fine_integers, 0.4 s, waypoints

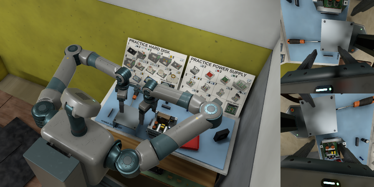R 473 -120 142, 0 0 -100, 99 -16 0, 107. L 473 49 142, -1 0 -100, -93 -36 1, 92. Base. Camera -365 -507 1496, 55 29 -78, 51 -86 4
47265,-11994,14203,23893,20381,31,10682,47250,4897,14181,25844,-17790,-62,9186,0,0,0

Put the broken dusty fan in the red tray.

50871,-15731,14029,29189,11650,-1,9781,56451,-2229,14172,29530,-10783,11,7185,-1,-1,-2
